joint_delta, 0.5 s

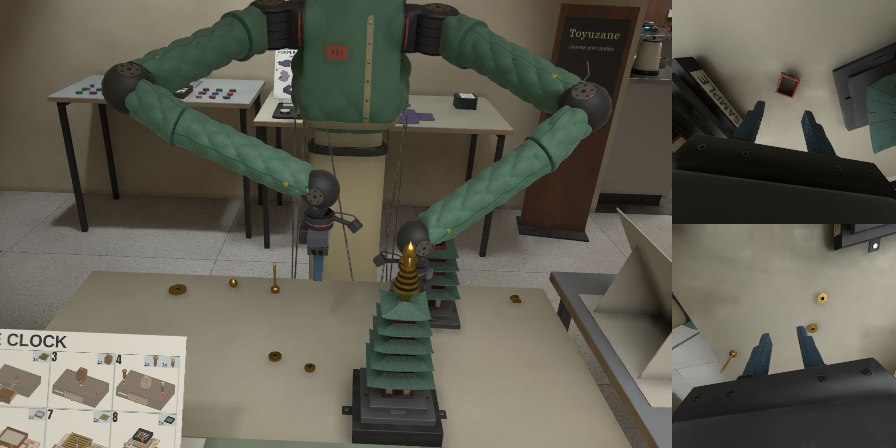R joints 80 33 -107 107 74 -71 -12, 682 -63 209, -1 0 -100, 100 -1 -1, 36. L joints 78 37 -116 99 73 -59 -60, 706 155 105, 0 0 -100, -77 64 0, 52. Torso joints 841. Base. Camera 1816 -12 889, -90 -1 -44, -2 100 3

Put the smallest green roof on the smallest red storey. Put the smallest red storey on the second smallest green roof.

R487580487420516555339500 L472477483477476529462500 B500500500
